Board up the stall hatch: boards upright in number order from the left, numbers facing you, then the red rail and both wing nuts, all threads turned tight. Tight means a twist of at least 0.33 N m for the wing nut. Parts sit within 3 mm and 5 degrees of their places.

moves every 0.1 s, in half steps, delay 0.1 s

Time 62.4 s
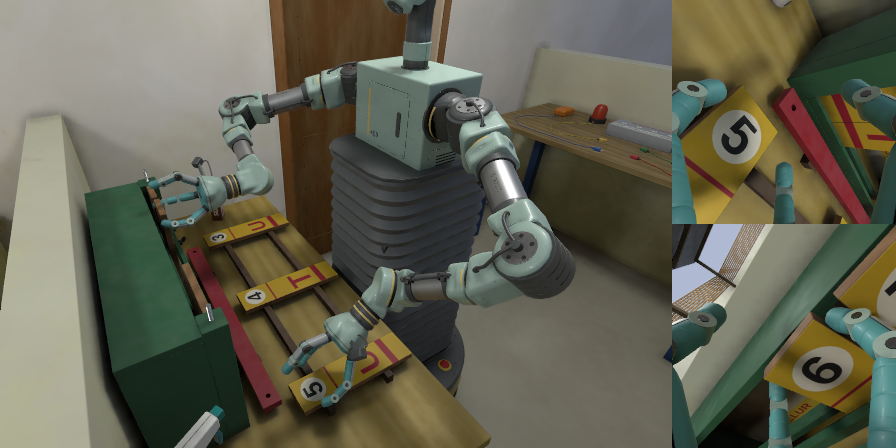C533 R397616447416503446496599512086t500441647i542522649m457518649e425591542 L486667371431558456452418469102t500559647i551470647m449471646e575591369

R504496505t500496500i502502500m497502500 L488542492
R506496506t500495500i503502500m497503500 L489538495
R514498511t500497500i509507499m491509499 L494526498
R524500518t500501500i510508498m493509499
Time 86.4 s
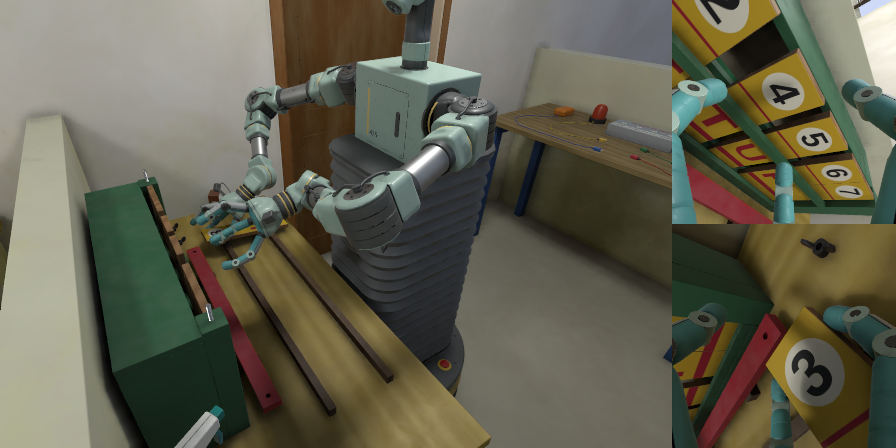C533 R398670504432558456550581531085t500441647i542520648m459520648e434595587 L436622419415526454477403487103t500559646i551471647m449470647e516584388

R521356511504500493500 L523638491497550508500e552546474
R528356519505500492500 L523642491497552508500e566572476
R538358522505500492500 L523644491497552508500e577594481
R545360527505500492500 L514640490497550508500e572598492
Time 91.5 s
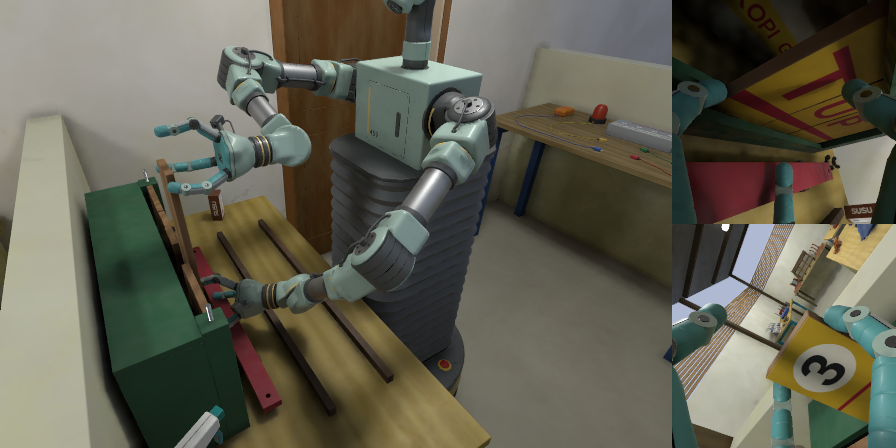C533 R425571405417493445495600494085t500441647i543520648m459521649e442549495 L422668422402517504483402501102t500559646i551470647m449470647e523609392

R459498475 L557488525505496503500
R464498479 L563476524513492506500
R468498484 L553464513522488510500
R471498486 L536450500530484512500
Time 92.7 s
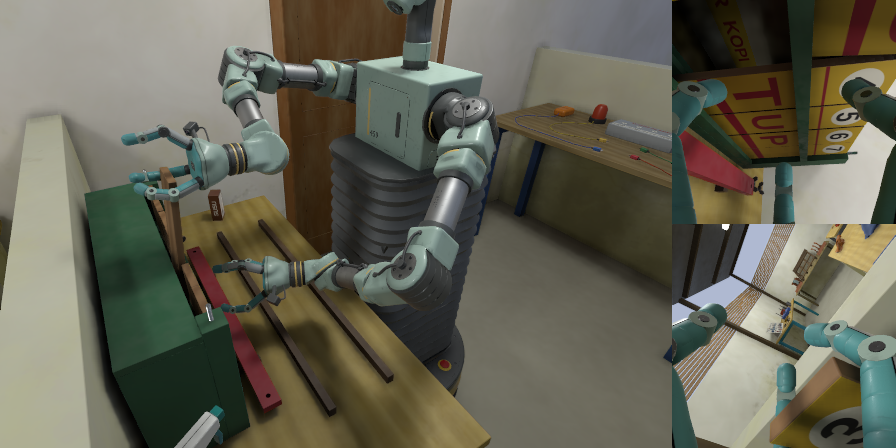C533 R416571399417493444495600494058t500441647i522514645m479515645e443549494 L436648420401502485505410456102t500559646i551470647m449470647e539614386

Ri494499499 L505476496
L503486499
hold
hold
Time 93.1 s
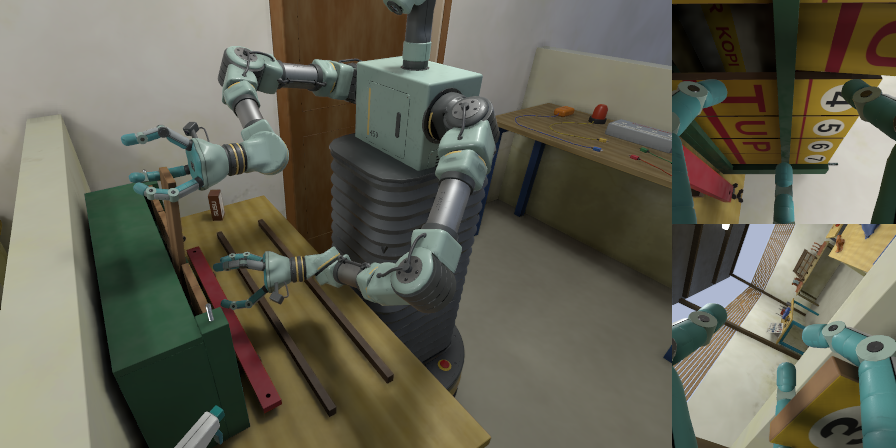C533 R416571399417493444495600494057t500441647i522513645m479515645e443549494 L437645419402500482509413451102t500559646i551470647m449470647e540615386

hold
hold
hold
L499498504
hold
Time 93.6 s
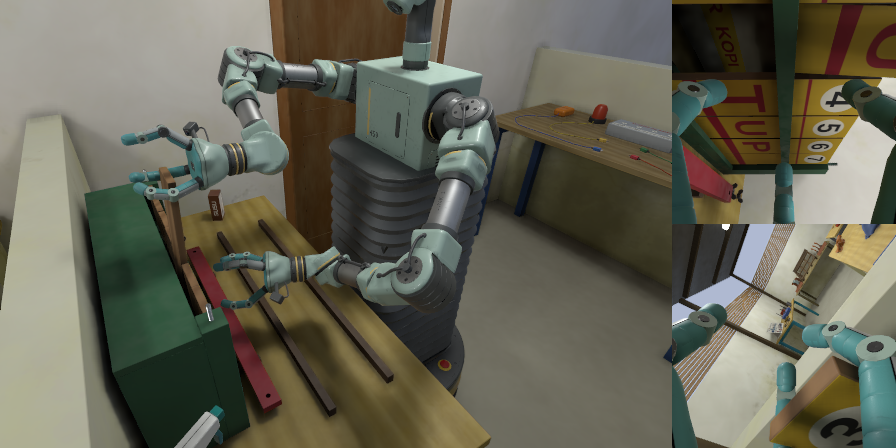C533 R416571399417493444495600494057t500441647i522513645m479515645e443549494 L437645419402500482509413451102t500559646i551470647m449470647e540615386

hold
hold
hold
L503484502501504491500
L506470499503506481500
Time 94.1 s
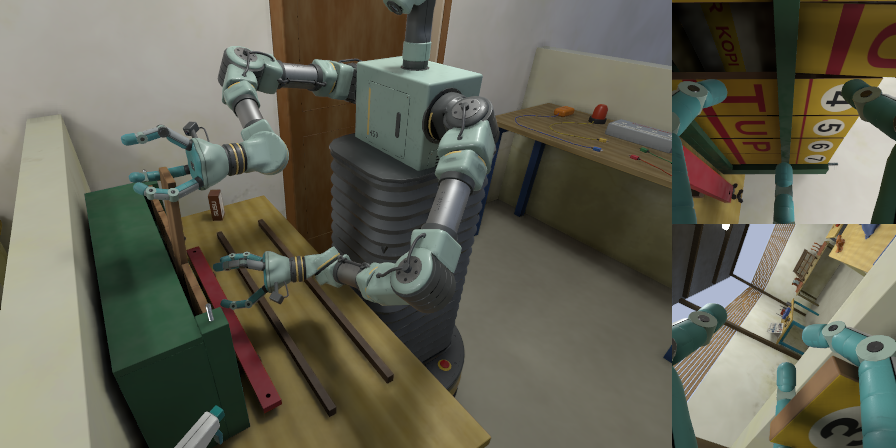C533 R416571399417493444495600494057t500441647i522513645m479515645e443549494 L436645419402500482509413451102t500559646i551470647m449470647e540615386

L506452494504512469500e496412455
L508444491503514462500e496386447
L510436492505518456500
L510436492505518456500
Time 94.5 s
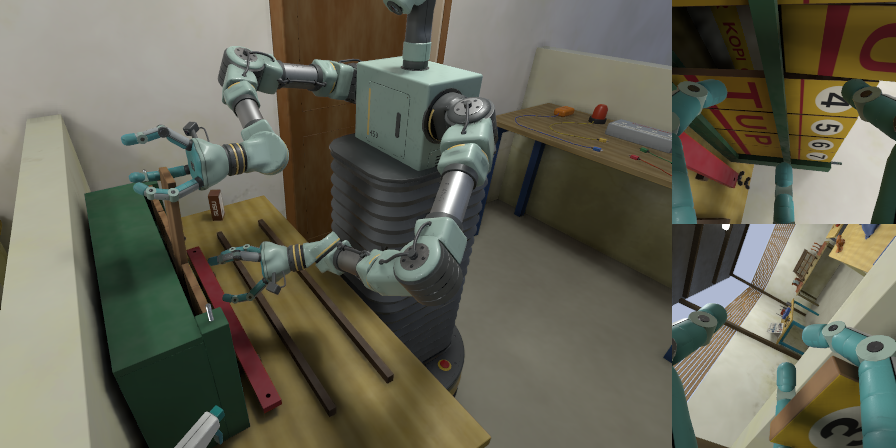C533 R416571399417493444495600494057t500441647i522513645m479515645e443549494 L437639418402517488492414449102t500559646i551470647m449470647e540605380

L502440489505516460500
L493448486503512466500
L479462481503508478500
L470474480
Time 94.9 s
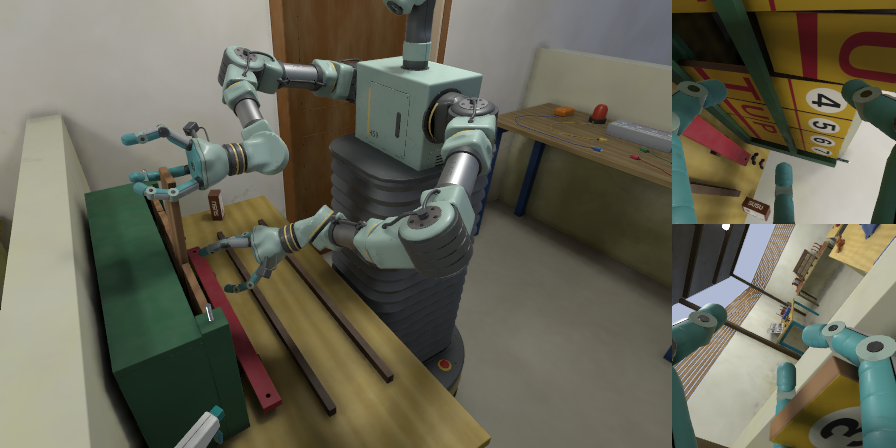C533 R416571399417493444495600494057t500441647i522513645m479515645e443549494 L437630416408538497468420449102t500559646i551470647m449470647e539580374

L470486483
L475490486
L487494491
hold
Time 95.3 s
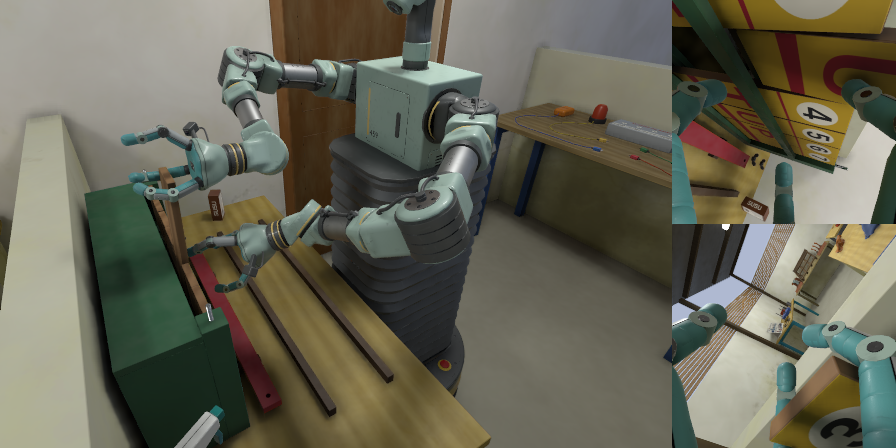C533 R416571399417493444495600494057t500441647i522513645m480515645e443549494 L433629413408540498466421449102t500558646i551470647m449470647e537577374

hold
R502496504501500498500 L497498501
hold
hold
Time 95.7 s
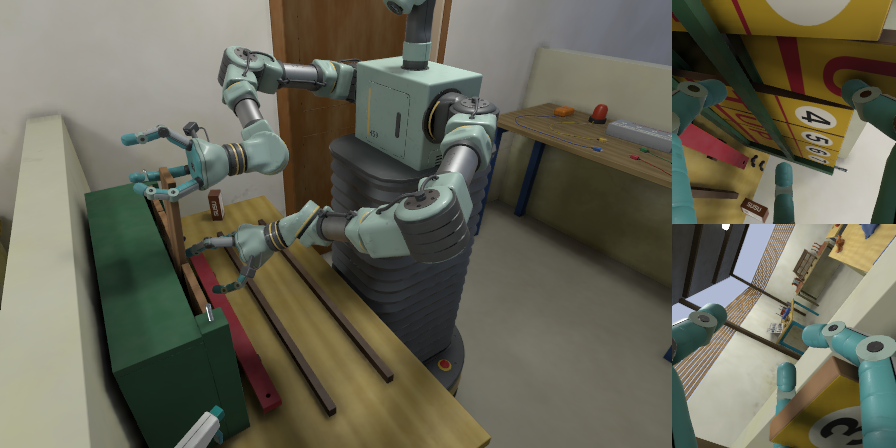C533 R416571399417493444496600494057t500441647i522513645m480515645e443549494 L432629412408540498467421449102t500559646i551470647m449470647e537577374

hold
Ri513507500m487507500
Ri518510503m482510503
Ri520511503m480511503
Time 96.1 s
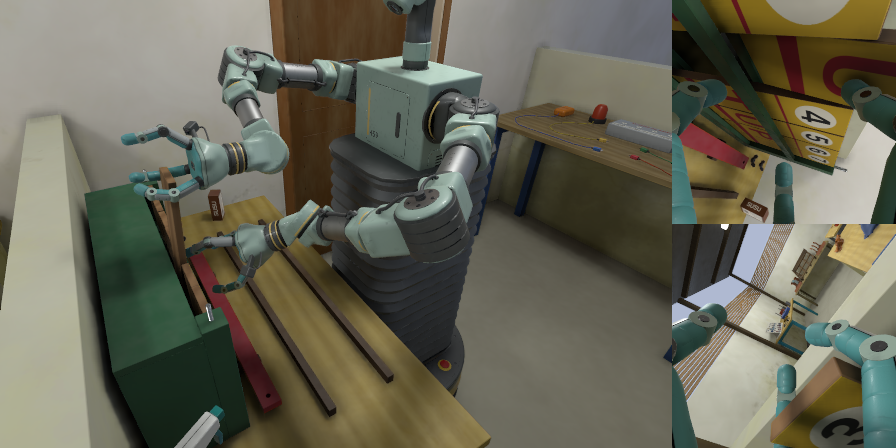C533 R417571399417493444496600494071t500441647i531519646m470520646e443549494 L432629413408540498467421449102t500559646i551470647m449470647e537577374

R499500504500500500500i520511501m480511501
Ri516509498m483508498
Ri510505498
Ri504502499m495501499
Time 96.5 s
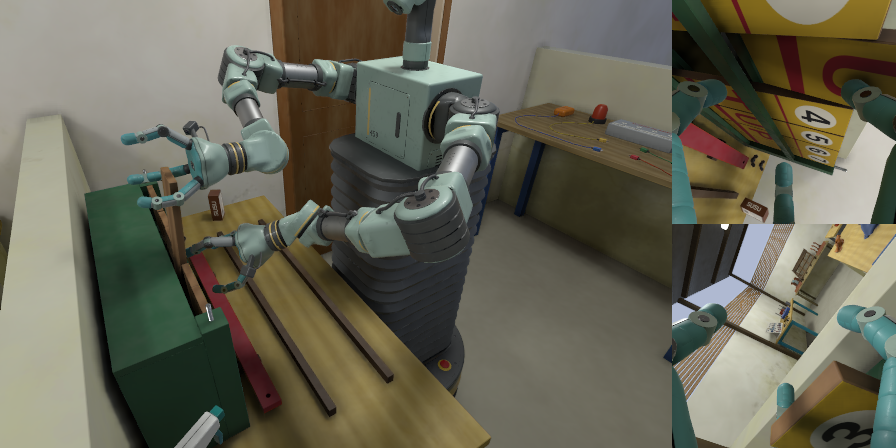C533 R416571399417493444496600494102t500441647i552530646m449531647e443549494 L432629413408540498467421449102t500559646i551470647m449470647e537577374

hold
hold
R507502507 L499498502
R512506508502502501500 L496498499
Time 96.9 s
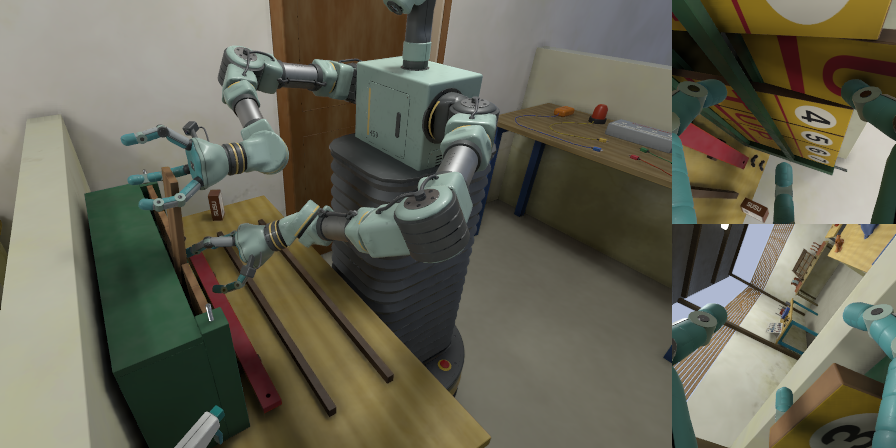C533 R416571399417493444496600494104t500441647i552530646m448530647e443549494 L432629413408540498467421449102t500559646i551470647m449470647e537577374

R515510510 L494498498
R517510511503504502500e507506490 L492496497
R516510513 L492496497
R516508513502504501500 L492496497
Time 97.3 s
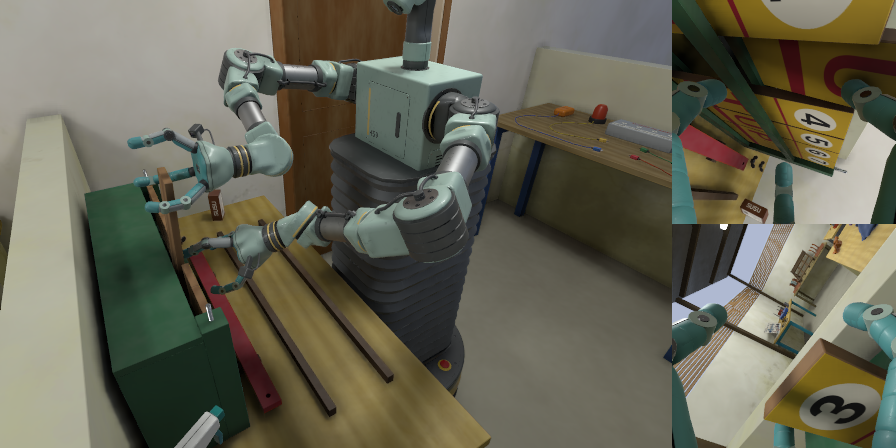C533 R419574400416494445495600496104t500441647i552530646m448530647e444550493 L431629412408540498467421449102t500559646i551470647m449470647e536577374

R512506510 L492496497
L492496497
hold
L497498501
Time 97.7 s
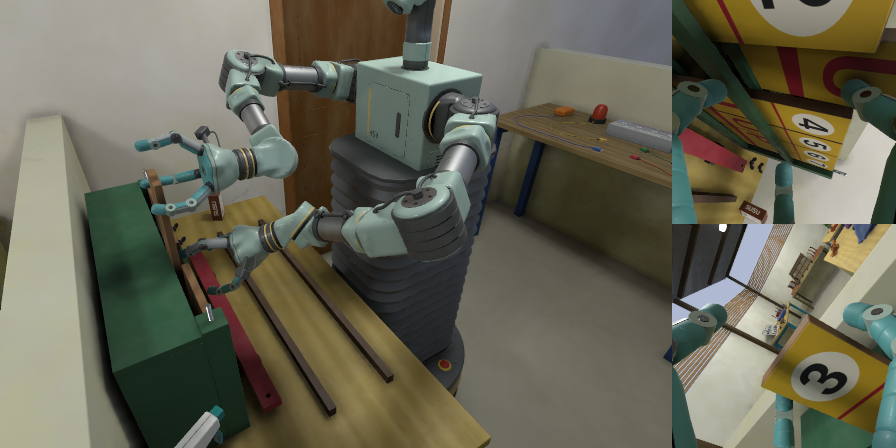C533 R420575401416493446495600496104t500441647i552530646m448530647e444551492 L430629411408540498467421449102t500558646i551470647m449470647e536577374

hold
hold
R509498508
R516496513
R517496514 Lt500502500
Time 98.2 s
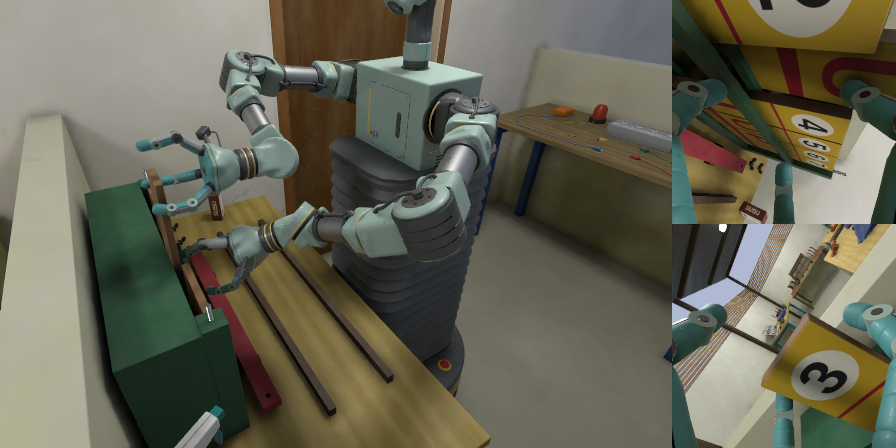C533 R421575402416494446495600496104t500441647i552530646m448530647e444551492 L430629411408540498467421449102t500558646i551470647m449470647e536577375

hold
hold
hold
hold
Ri482490500m518489500
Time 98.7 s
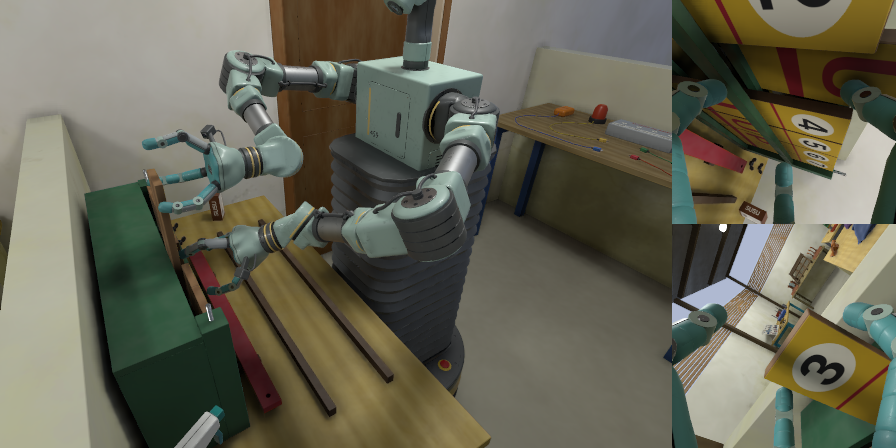C533 R423574403416493446495600496104t500441647i552530646m448530647e443551493 L430629411408540498467421449102t500558646i551470647m449470647e536577375

Ri483490501m517490501
Ri484491501m516490500 Lt500503501
Ri485492500m516491499
Ri484492499m517492498
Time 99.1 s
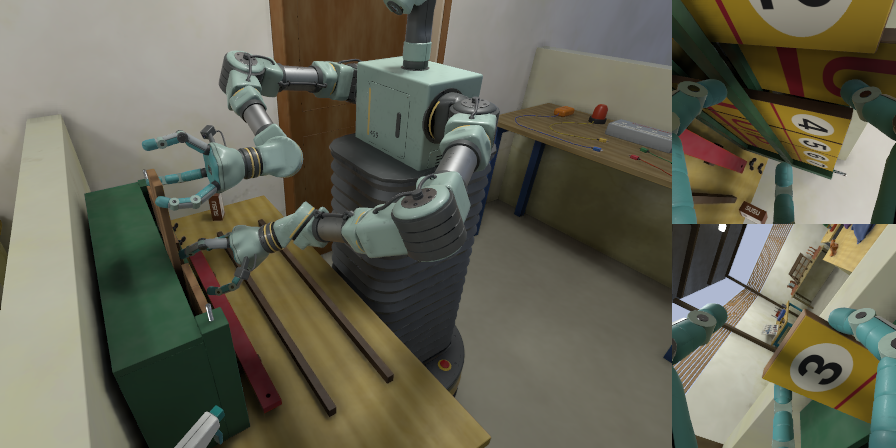C533 R422575403416494446495600496088t500441647i543524648m458523648e443552493 L430629411408540498467421449102t500559647i551470647m449470647e536577375

R501494503499500502500i484493499
Rm516494498
hold
Lt500502499
hold
L497498501
hold
Lt500502500
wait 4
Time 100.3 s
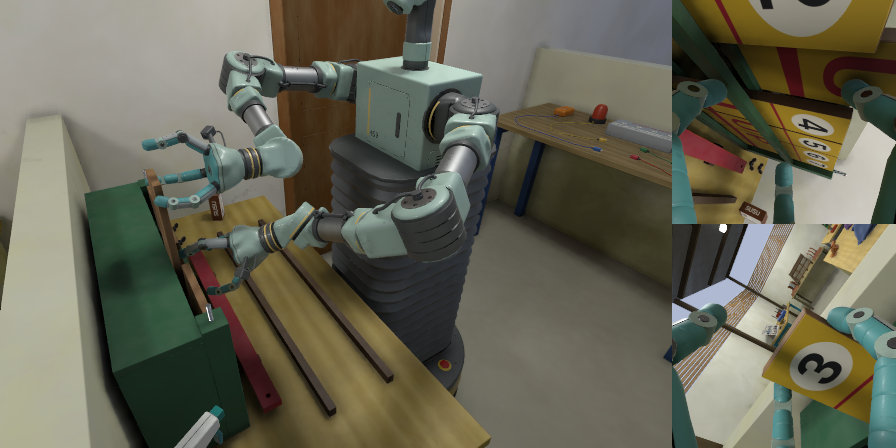C533 R422575403416493447494600496087t500441647i543523649m459522648e443552493 L430629411408540498467420449102t500559646i551470647m449470647e536577375

hold
L514500511
L529504521
L541512529501498503500
R501496506 L543518533499496509500t500499500
R501492506 L533530531497492519500
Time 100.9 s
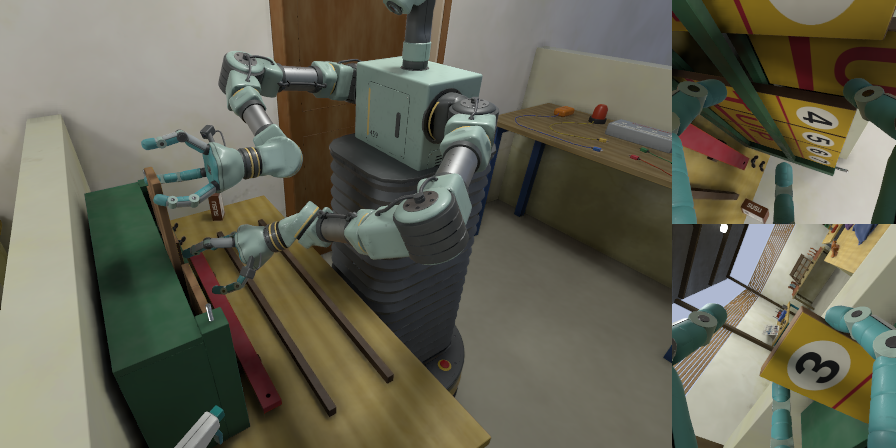C533 R422574402416493446494600496086t500441647i543521649m459520648e443552493 L433630413408540497467421449103t500561646i551470647m449470647e537579374

R499486504 L518540524496488531500e509606520
R497482501 L507548519495486537500t500499500e509622530
R497480501 L502550518495486540500e508626539
L502550518495486540500e507622545
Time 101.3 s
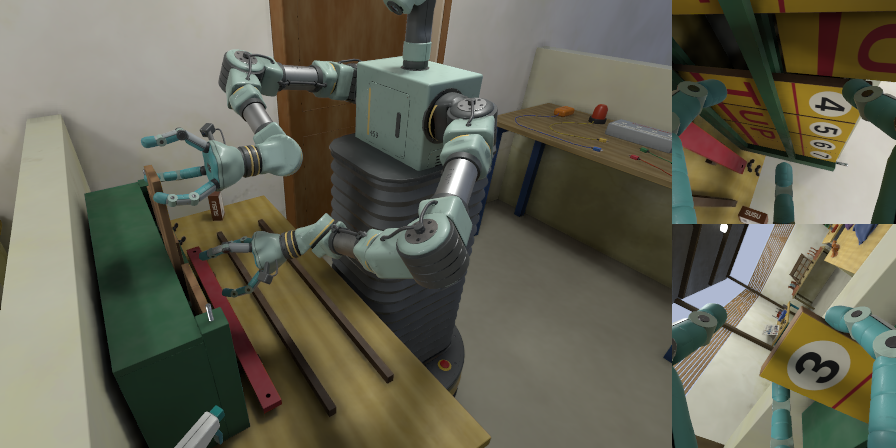C533 R422573402416493446494600496086t500441647i543521649m459520648e443550493 L436636417404525491483416449103t500560646i551470647m449470647e540598378

R501488503 L502548518497486538500
L502538516497488534500
L501528513498490525500
L502516508497494515500
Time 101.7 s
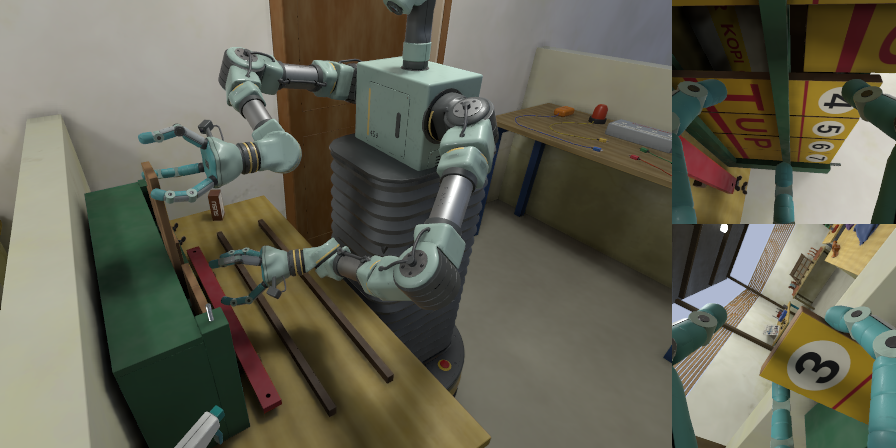C533 R422572402416493446494600496086t500441647i543521649m459520648e444549493 L436643419402507484502413450102t500559646i551470647m449470647e541611383

hold
hold
hold
hold
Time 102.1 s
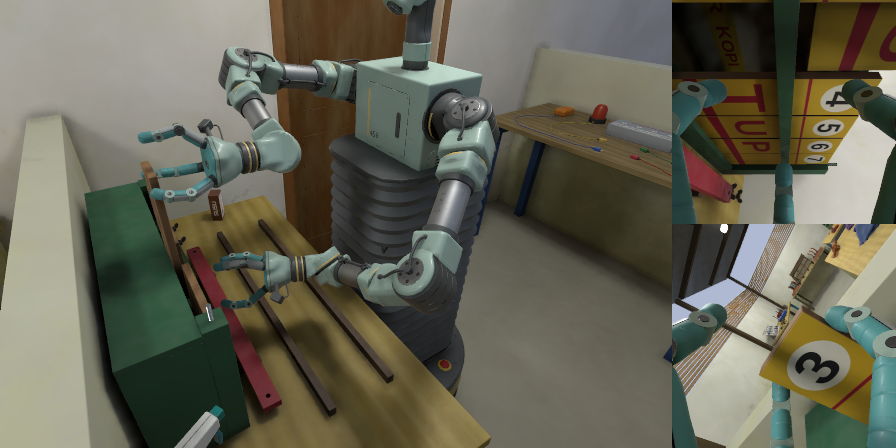C533 R422572402416493446494600496086t500441647i543521649m459520648e444549493 L437645419402500481509413451102t500559646i551470647m449470647e541616386

hold
hold
R501498506
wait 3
R502502504
R506506506500502500500
R509506508
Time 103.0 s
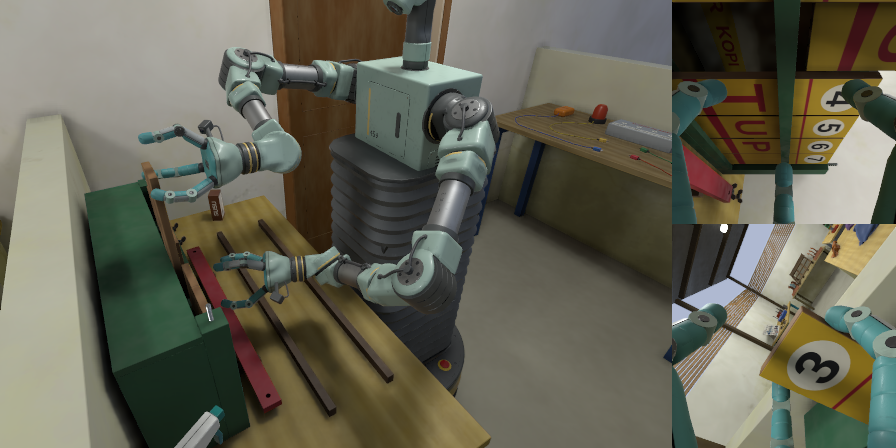C533 R422572402416493446494600496086t500441647i543521649m459520648e443550493 L437645419402500481509413451102t500559646i551470647m449470647e541616386

R514504511
R516500513
R517500514
hold
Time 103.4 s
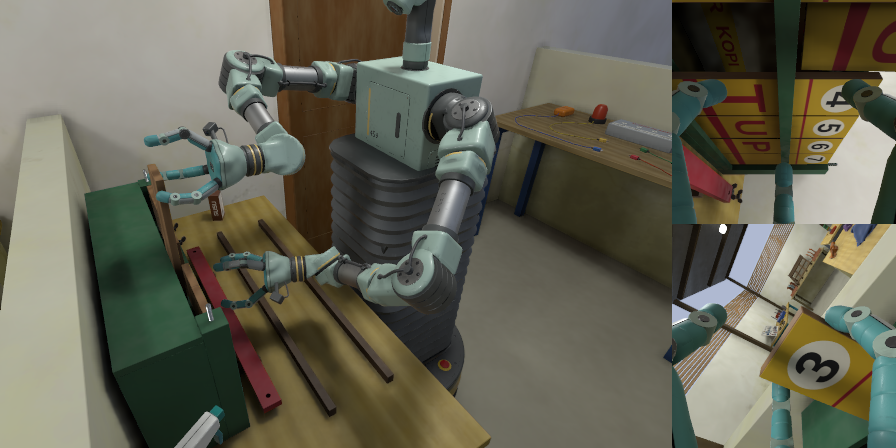C533 R424573404415493447494600496086t500441647i543521649m459520648e443551493 L437645419402500481509413451102t500559646i551470647m449470647e541616386

hold
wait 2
R502498504498500499500
hold
hold
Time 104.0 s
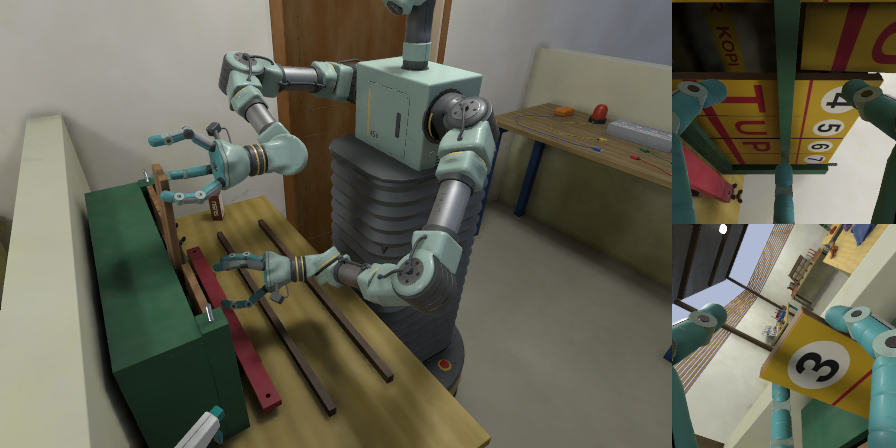C533 R425574404415493447495600496086t500441647i543521649m459520648e443552493 L437645419402500481509413451102t500559646i551470647m449470647e541616386

hold
hold
R501496503502500494500
R499494502506500487500
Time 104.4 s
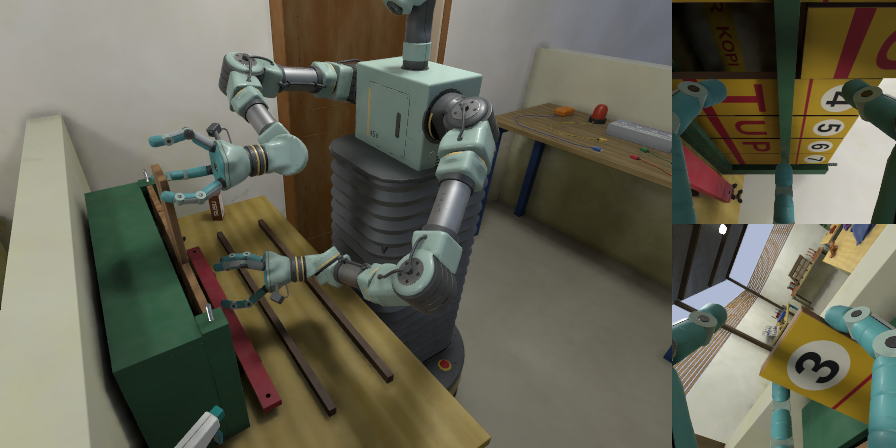C533 R425574404415494447495600496086t500441647i543521649m459520648e443552493 L437645419402500481509413451102t500559646i551470647m449470647e541616386

R499492502506500487500
hold
hold
hold
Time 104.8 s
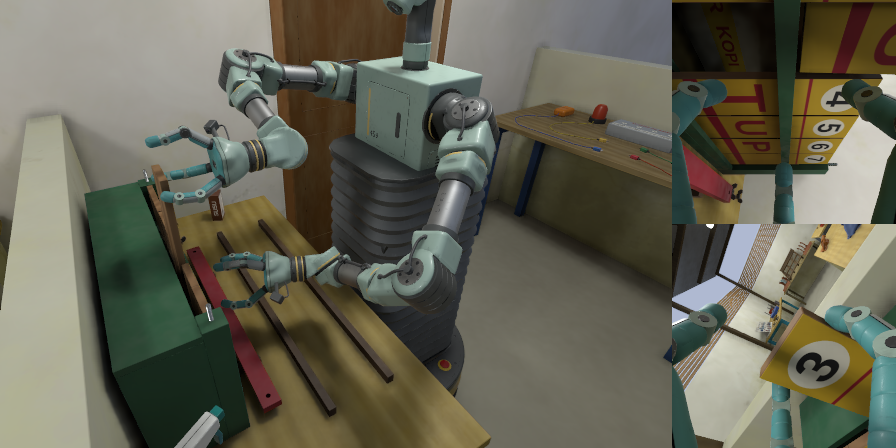C533 R424574404415500447501600499086t500441647i543521649m459520648e443550493 L437645419402500481509413451102t500559646i551470647m449470647e541616386

hold
R503504507
R503514507
R503524507
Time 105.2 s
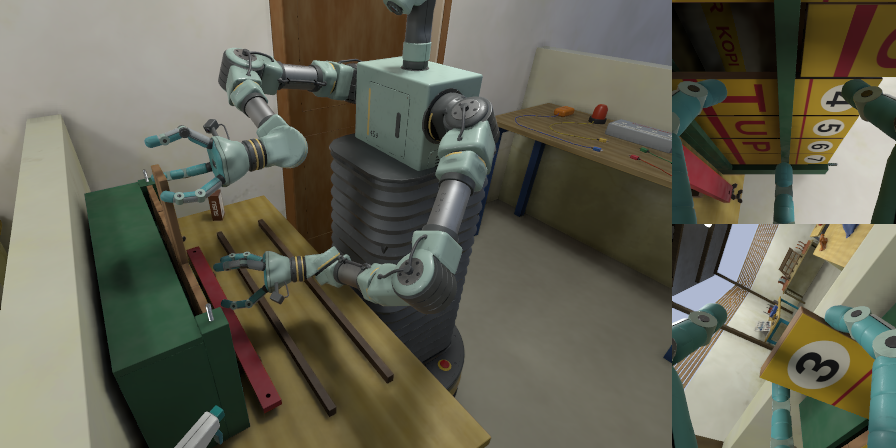C533 R425574404415500447501600499086t500441647i543521649m459520648e443551494 L437645419402500481509413451102t500559646i551470647m449470647e541616386

R501530506e500520493
R502544504501498498500e501524491
R501558503502500497500e502530489
R499574502509500487500
